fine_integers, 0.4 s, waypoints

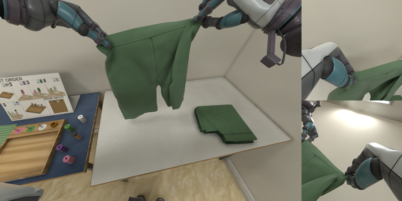R 620 -108 591, 68 59 -43, 4 56 83, 0, tips 20 45 154, 35 61 154, 5 61 153. L 536 195 540, 19 -72 -66, -97 -26 1, 0, tips 20 -46 154, 26 -65 155, 7 -61 155. Base. Camera 192 9 661, 65 7 -76, 11 -99 0
62039,-10758,59136,4985,21717,11343,0,2046,4550,15400,3481,6091,15448,508,6078,15307,53607,19474,53982,19715,-15016,8806,0,2007,-4631,15411,2563,-6471,15514,658,-6051,15473,0,0,0

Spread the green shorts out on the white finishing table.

62262,-11110,58813,4201,21415,11873,53,2453,7514,14246,2815,4266,14655,612,5461,14970,53671,19466,54166,19767,-15062,8754,0,2435,-7677,14218,2891,-4453,14705,679,-5201,15013,1,-7,0
